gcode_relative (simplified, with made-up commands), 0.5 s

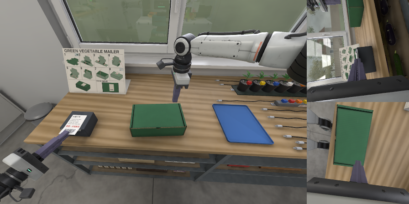R 559 -109 149, 0 0 -100, 100 3 0, 0. L 404 395 81, 93 -35 -14, -15 1 -99, 0. Base. Head 0 45. Camera 151 0 540, 71 0 -71, 0 -100 0

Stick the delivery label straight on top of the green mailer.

T2 G91 G1 X0.2 Y-0.2 Z21.3 A0.0 B0.0 C0.0 S0.0
